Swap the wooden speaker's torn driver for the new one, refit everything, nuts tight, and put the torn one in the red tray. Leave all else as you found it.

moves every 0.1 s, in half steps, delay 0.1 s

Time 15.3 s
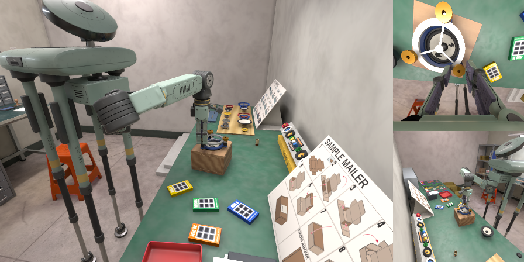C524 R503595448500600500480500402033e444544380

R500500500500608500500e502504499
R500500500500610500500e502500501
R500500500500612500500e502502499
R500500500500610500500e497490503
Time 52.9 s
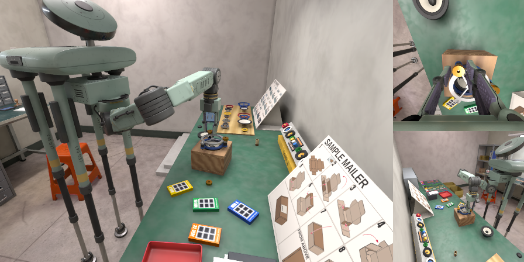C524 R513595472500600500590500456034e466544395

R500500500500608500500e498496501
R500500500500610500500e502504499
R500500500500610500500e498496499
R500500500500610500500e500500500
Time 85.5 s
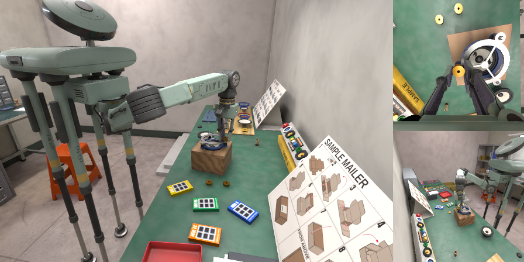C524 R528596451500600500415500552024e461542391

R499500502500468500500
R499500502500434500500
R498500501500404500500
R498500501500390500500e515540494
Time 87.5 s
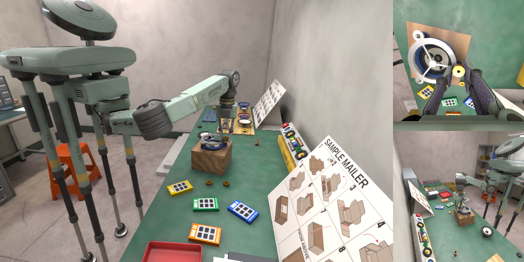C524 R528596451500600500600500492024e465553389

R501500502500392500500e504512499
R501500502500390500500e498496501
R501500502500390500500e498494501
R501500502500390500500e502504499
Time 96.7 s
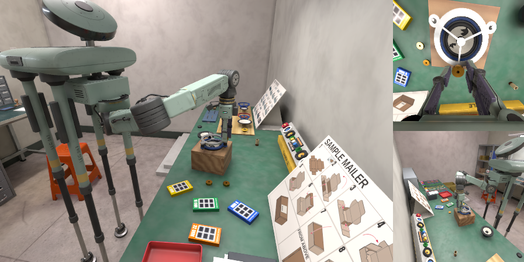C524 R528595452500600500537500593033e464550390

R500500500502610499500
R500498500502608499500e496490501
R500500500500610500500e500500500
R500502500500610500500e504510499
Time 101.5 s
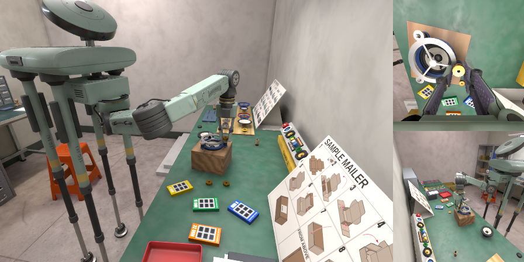C524 R528595451500600500600500491024e465553389

R501500504500388500500
R501500504500388500500e501496502
R499500502502390501500e498494501
R499500502500390500500e502504499
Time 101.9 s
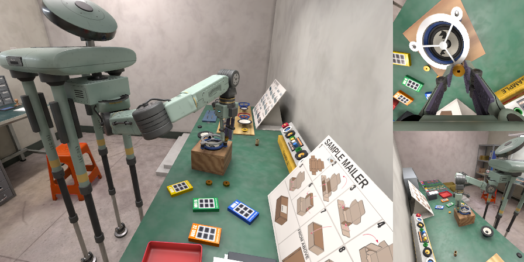C524 R528595451500600500575500566024e465553389

R499500502500390500500e501496502
R499500502501390502500
R499500502501388502500
R499500502501390502500e508520500
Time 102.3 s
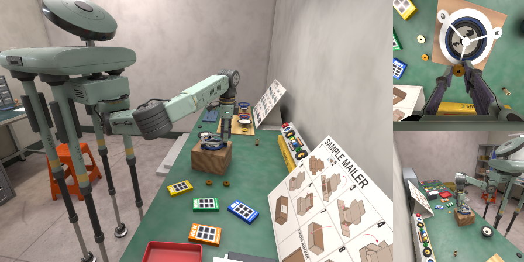C524 R528595451500600500503500600024e465553389

R499500502500398500500e498494501
R499500502500434500500e494484500
R499500502500474500500
hold
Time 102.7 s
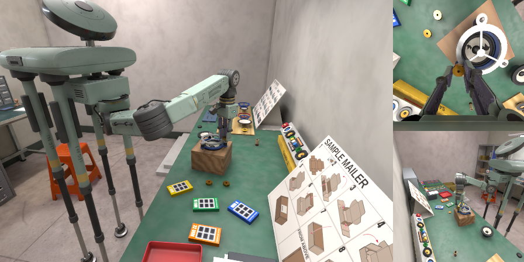C524 R528595451500600500447500585024e465554389

hold
R498500501501514502510
R498500501500534500509
R498500501500566500500
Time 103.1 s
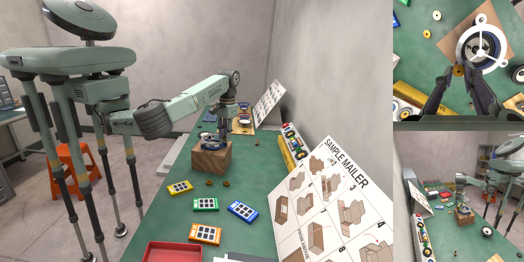C524 R528595451500600500452500588028e465553389

R500500500500594500500
R500500500500606500500
R500500500500610500500e485462506
R500500500500608500500
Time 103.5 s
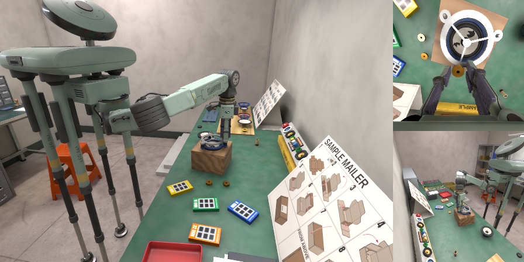C524 R528595452500600500518500598033e464549390

R500498500500612500500e493480504
R500498500500610500500e498498499
R500500500502608499500e498498499
R500500500500608500500e499502498
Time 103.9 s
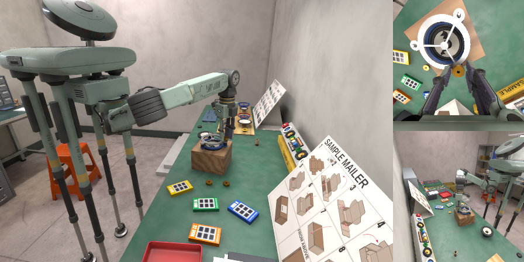C524 R528595452500600500585500553033e462544391

R500500500500608500500e499502498
R500502500500608500500e504508499
R500500500500610500500
R500500500500610500500e502504499
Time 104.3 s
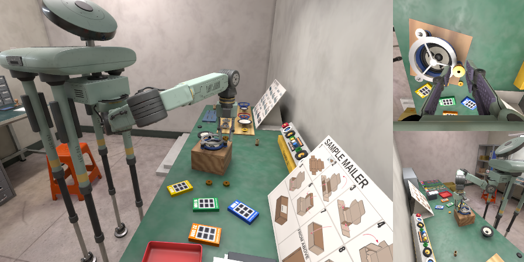C524 R528595452500600500597500476033e462544391

R500498500500610500500
R500502500500612500500e502504499
R500500500500612500500e502502501
R501500502500610500500e501498502
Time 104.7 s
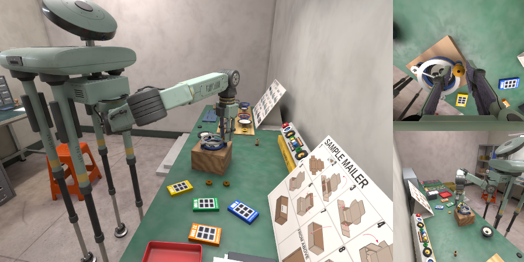C524 R528595451500600500549500413033e462544391

R502500499500610500500e500500500
R500500500500608500500e498496501
R500500500500610500500e502504499
R500500500500608500500e500498500
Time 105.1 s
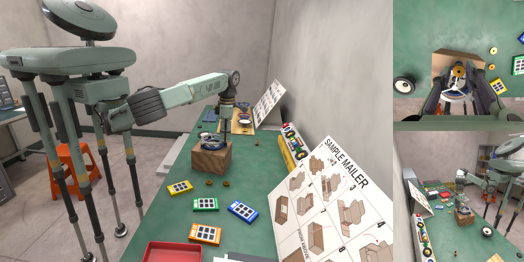C524 R528595451500600500470500405033e462543391

R500500500500610500500e500500500
R500500500500610500500e500500500
R500500500500612500500e501508498
R500500500500610500500e502504499
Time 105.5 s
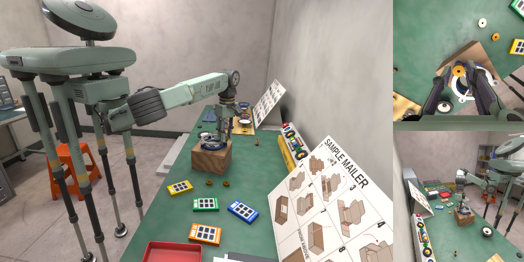C524 R528595452500600500410500457033e462544391

R500500500500608500500
R500500500500608500500
R500500500500602500500
R500500500500566500500e493482506
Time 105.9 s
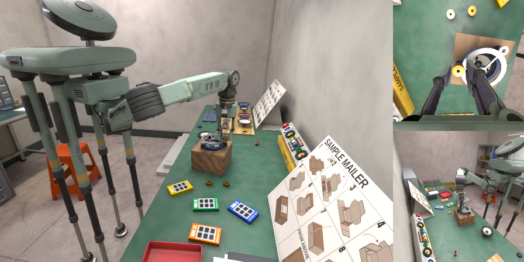C524 R528595452500600500406500535033e461541392

R500500500500524500500
hold
hold
R500500500500486500487
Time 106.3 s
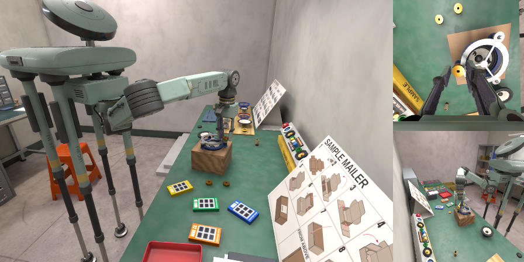C524 R528595452500600500415500553033e460538392

R500500500500468500500
R500500500500436500500
R500500500500406500500
R498500501500390500500
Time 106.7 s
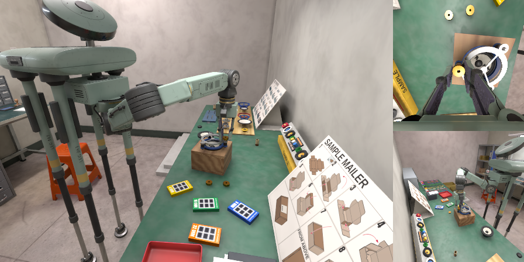C524 R528595451500600500402500520025e461541392

R498500501500392500500
R500500500498392501495e515538494
R500500500498390501500
R500500500500388500500
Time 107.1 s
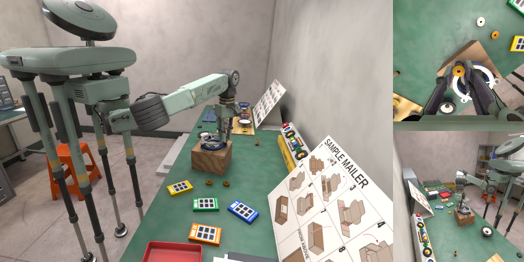C524 R528595452500600500418500443024e463548390

R500500500501392502500
R500500500500390500500e502502501
R500500500500392500500
R500500500500390500500e498496501
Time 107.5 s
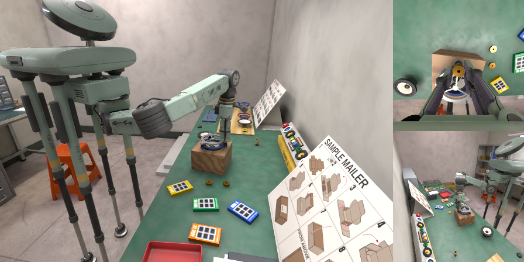C524 R528595451500600500485500401024e465553390

R500500500500390500500e498494501
R500500500500390500500
R501500502500388500500e502504499
R501500502500390500500e498494501
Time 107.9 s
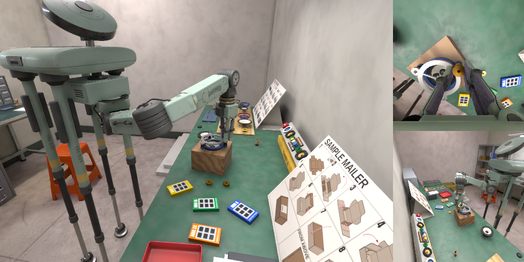C524 R528595451500600500562500422024e465553389

R501500502500392500500
R501500502500390500500e498496501
R501500502502390499500
R501500502502390499500e502504499
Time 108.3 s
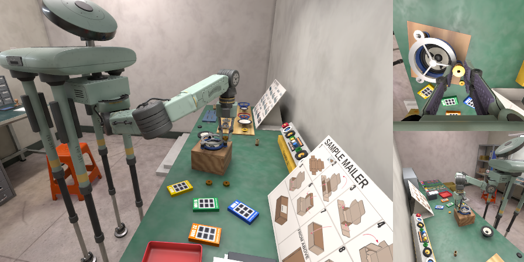C524 R528595451500600500600500492024e465553390

R501500502500392500500e499490502
R501500502500390500500
R501500502500390500500e501498502
R499500502501390502500e498494501
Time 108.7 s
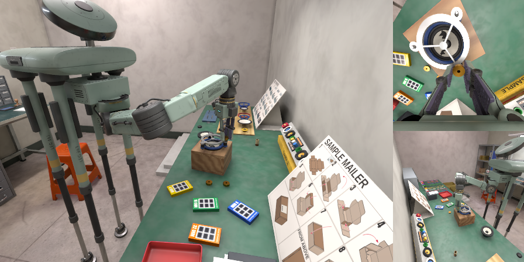C524 R528595451500600500575500566024e465553389

R499500502501388502500
R499500502500390500500e501496502
R499500502500390500500e498494501
R499500502500390500500
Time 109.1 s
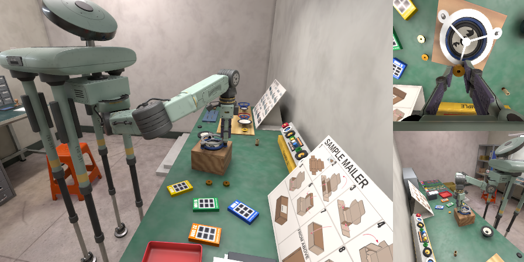C524 R528595451501600500503500600024e465553389

R499500502501398502500
R499500502501436502500
R499500502500476500500
hold
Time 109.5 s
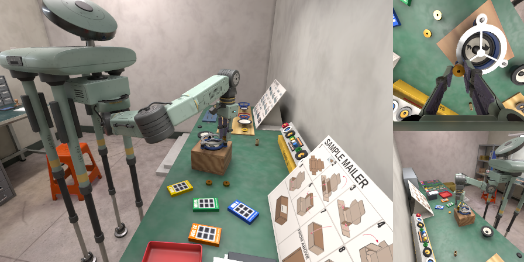C524 R528595451500600500447500585024e466556389

hold
R499500502500514500510
R499500502500532500509
R498500501500564500500
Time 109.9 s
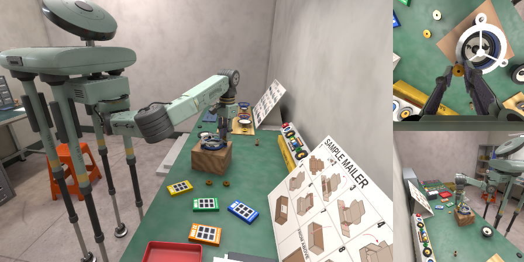C524 R528595452500600500452500588027e466556389

R499500498500594500500
R500500500500606500500
R500498500500608500500
R500498500500606500500e487464506
